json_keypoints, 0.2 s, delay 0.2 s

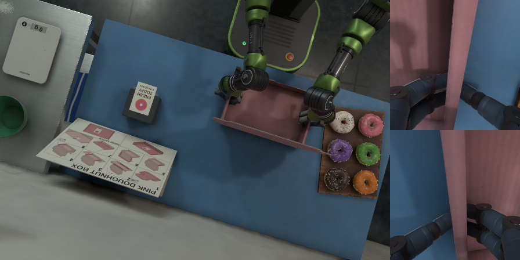R 566 -165 24, 25 7 -97, 0 100 8, 3, tips 0 -9 141, 12 11 143, -12 11 144. L 569 162 24, 25 -9 -96, 0 100 -9, 3, tips 0 10 142, 12 -10 143, -12 -10 144. Base. Camera 767 -242 1377, -3 -1 -100, -29 96 0
{"right": {"points": [536.0, -173.4, 139.5, 565.5, -176.2, 22.6, 565.6, -153.2, 24.4], "thumb": [0.0, -8.8, 140.8], "index": [11.5, 11.3, 143.4], "middle": [-11.5, 11.4, 144.0]}, "left": {"points": [539.7, 172.9, 139.6, 569.5, 173.9, 22.8, 569.5, 150.6, 24.9], "thumb": [0.0, 10.4, 141.6], "index": [11.5, -9.7, 143.0], "middle": [-11.5, -10.5, 143.6]}, "base": [0.0, 0.0, 0.000]}

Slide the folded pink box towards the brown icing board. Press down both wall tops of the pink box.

{"right": {"points": [534.5, -179.0, 133.5, 563.5, -179.3, 16.6, 563.5, -159.3, 18.3], "thumb": [0.0, 10.1, 130.8], "index": [11.5, -3.8, 136.9], "middle": [-11.5, -3.9, 137.1]}, "left": {"points": [538.1, 164.7, 135.3, 567.3, 164.7, 18.5, 567.3, 144.8, 20.2], "thumb": [0.0, -8.4, 132.4], "index": [11.5, 2.3, 138.0], "middle": [-11.5, 3.8, 137.6]}, "base": [-1.0, -3.6, 0.001]}
